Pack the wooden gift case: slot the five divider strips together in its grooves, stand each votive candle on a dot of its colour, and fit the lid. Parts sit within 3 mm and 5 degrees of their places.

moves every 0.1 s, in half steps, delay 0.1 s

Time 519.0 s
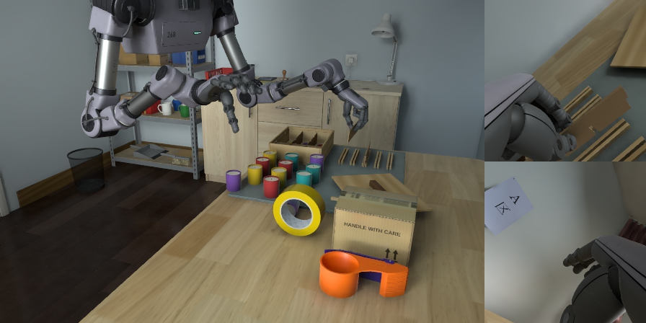C521 R502551472549553431539416463096t515488623i526605624m505606625r484606622l460602603e393573538 L600594584501600500413501550000t515459623i521447624m505447625r489460559l473462554e510570634

L446502524496560502500
L446502522496560502500
L446504522496560500500r500499499l500499499
L446504524496560500500
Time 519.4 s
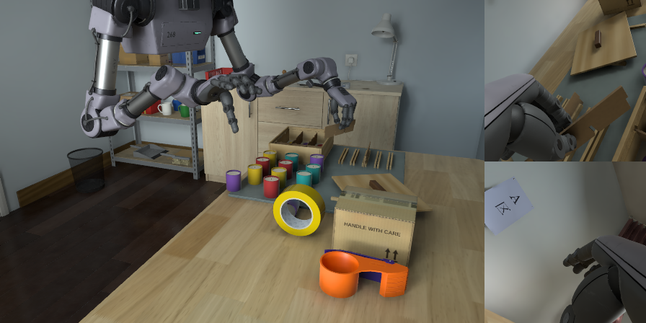C521 R501551472549553431540416463096t515488623i526605624m505606625r484606622l460602603e393573538 L588593589501600498446502584000t515459623i521447624m505447625r488459557l473461552e510567653

L446504524496560502500
L446502524496560502500
L446502522496560500500
L446504524496560500500
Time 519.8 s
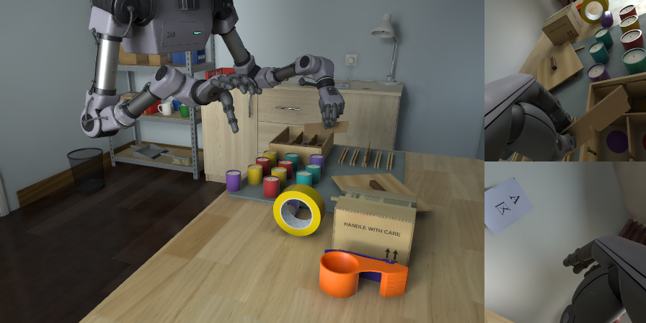C521 R501551472549553431540416463096t515488623i526605624m505606625r484606622l460602603e393573538 L578594593500600496480504598000t515459623i521447624m505447625r488458556l472460552e512560669

L446504524496560502500
L444504526496558502500
L444508526498550500500
L446512524498536500500
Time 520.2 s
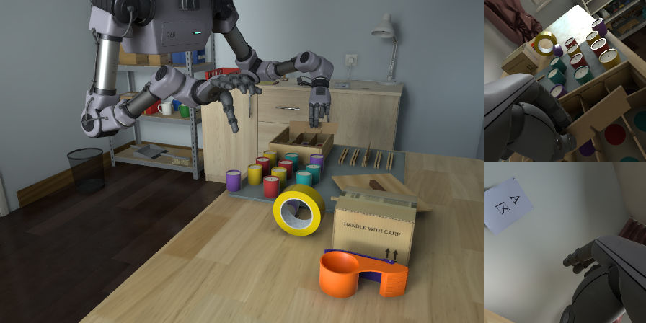C521 R501551472549553431540416463096t515488623i526605624m505606625r484606622l460602603e393573538 L567594598499600494521506597000t515459623i521447624m505447625r488458556l472460552e514554677

L464510514498520502500
hold
L500500500
hold
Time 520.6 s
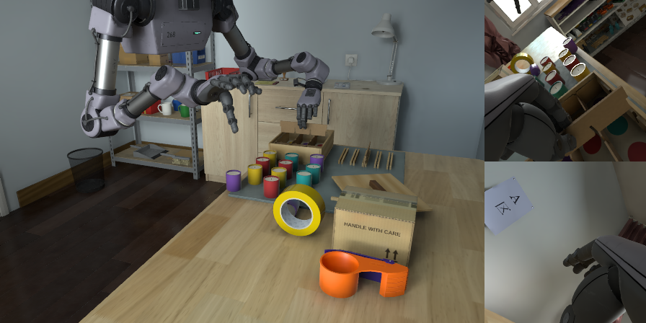C521 R501551472549553431540416463096t515488623i526605624m505606625r484606622l460602603e393573538 L558596602498600493542507590000t515459623i521447624m505447625r488458556l472460552e513552680

hold
L500514502496502496500
L502524502490504492500
L500528502
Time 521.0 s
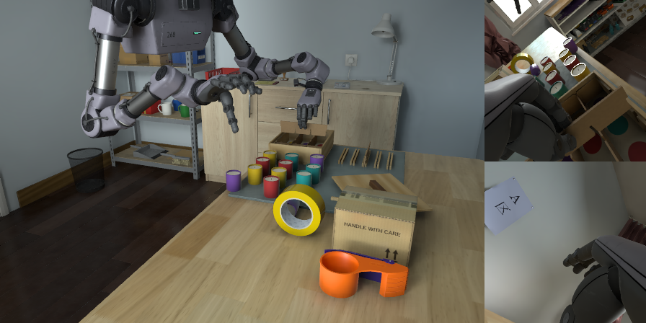C521 R501551472549553431539416463096t515488623i526605624m505606625r484606622l460602603e393573538 L558597602498600492543508590000t515459623i521447624m505447625r488458556l472460552e513552681

L500522500496500498500
L498512500
L496506502
L498512502502500504500
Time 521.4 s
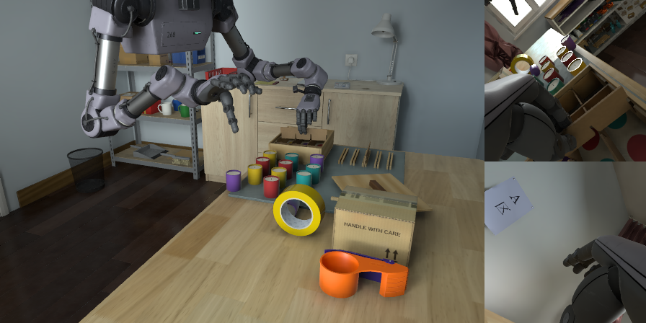C521 R501551472549553431540416463096t515488623i526605624m505606625r484606622l460602603e393573538 L558601602501599488544510589000t515459623i521447624m505447625r488458556l472460552e510553681

L502522500504500508500
L504518496
L504508496
L504502500
